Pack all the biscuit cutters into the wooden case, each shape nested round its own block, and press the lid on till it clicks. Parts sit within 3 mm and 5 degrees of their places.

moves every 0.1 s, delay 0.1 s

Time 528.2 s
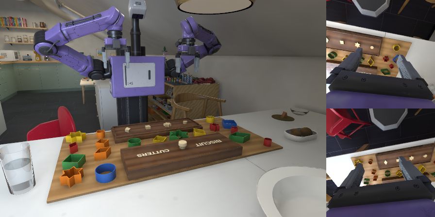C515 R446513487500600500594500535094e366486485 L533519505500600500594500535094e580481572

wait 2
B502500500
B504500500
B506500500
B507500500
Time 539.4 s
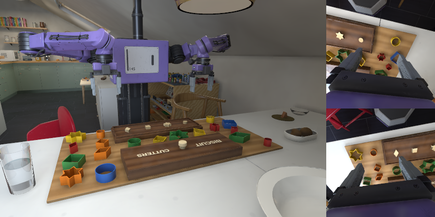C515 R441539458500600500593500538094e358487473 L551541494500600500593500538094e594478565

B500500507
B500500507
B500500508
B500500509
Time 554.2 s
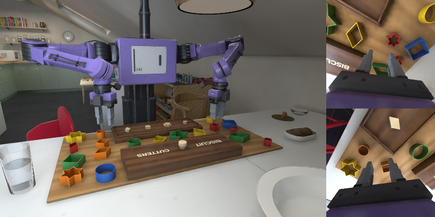C515 R440566437501600500595500469042e364494466 L565566458500600501578500563042e601483529

R463500469500507501500 L557500462499487499500
R463500469499507501500 L557500462499487499500
R463501470499506500500 L557500463500487499500
R464505472500506500500 L556500463500486499500
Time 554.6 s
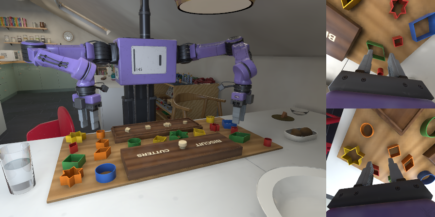C515 R428566427500600500592500462042e360495472 L585567446499600501567500575042e599485525

R467510474500506500500 L555502463499486499500
R475517479500506501500 L550510466499486499500
R482521485500506501500 L543519471499487499500
R490522492500506501500 L528526481500487500500
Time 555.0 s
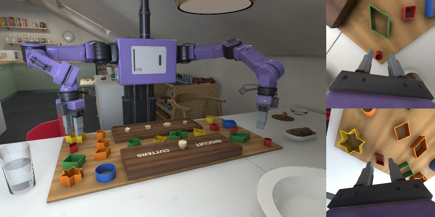C515 R417571418500600501589500454042e359496474 L605569433500600501552500586042e592492512

R495519496499506500500 L515527489499487500500
R499512499 L505520496499491499500
L501511499499495499500
R500501501500501500500
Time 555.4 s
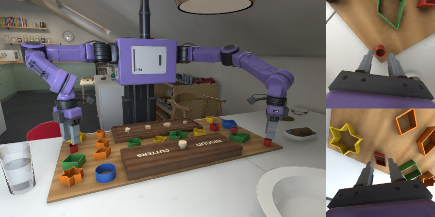C515 R416576417500600500586500450042e359497474 L609576430500600500541500591042e588497508

hold
hold
hold
R500509501 L500508500
R500517502500501500497 L500516501500500500497
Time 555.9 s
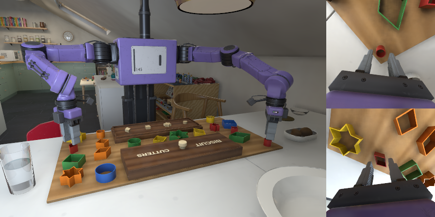C515 R416576417500600500586500449042e359497473 L609577430500600500541500591042e588498508

R500521502 L499520501
R500518501500501500497 L500518500500500500497
R500512501 L500512500
R500506500500500500497 L500507500500500500497
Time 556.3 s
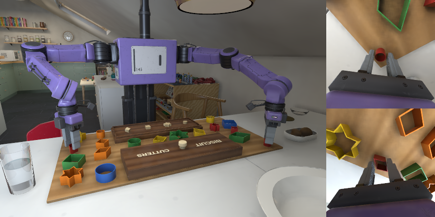C515 R416583417500600500586500448036e360497472 L609583430500600500541500591035e587501507

R500503500
R500501500500500500497 L500501500500500500497
R500500500 L500499500
R500497500499500500497 L500496500500500500497
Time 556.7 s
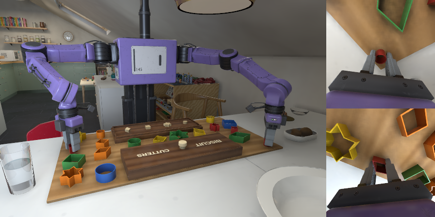C515 R416584417500600501586500448030e361497471 L609584430500600500541500591029e587502507

R500489500 L500483500
R500479500500500500497 L498469502500501500497
R502468501500498500500 L490456508500505500500
R505461505500497500500 L478453515500510500500
